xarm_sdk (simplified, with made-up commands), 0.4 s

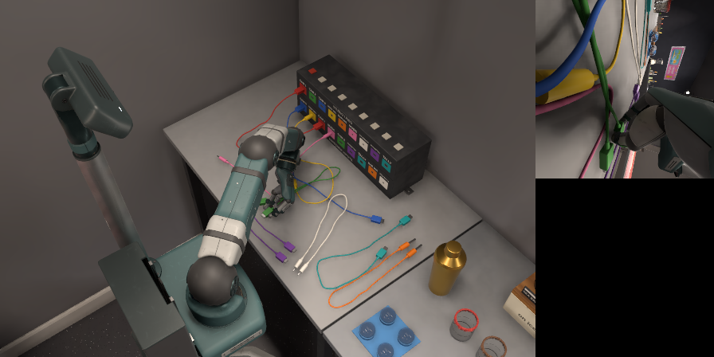R 376 286 13, -74 8 -67, -11 -99 1, 8, tips 15 30 125, 15 62 126, 6 44 70. Base. Camera -115 -640 1497, 29 55 -78, 84 -54 -6
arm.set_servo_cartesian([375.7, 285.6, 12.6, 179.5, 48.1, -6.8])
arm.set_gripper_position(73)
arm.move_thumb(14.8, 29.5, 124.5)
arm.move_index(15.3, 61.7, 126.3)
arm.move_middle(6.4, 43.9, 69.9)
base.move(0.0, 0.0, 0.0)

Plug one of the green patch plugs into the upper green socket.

arm.set_servo_cartesian([375.6, 285.8, 22.5, 180.1, 47.9, -6.3])
arm.set_gripper_position(0)
arm.move_thumb(15.9, 41.8, 121.5)
arm.move_index(17.6, 49.6, 122.2)
arm.move_middle(6.5, 44.0, 64.7)
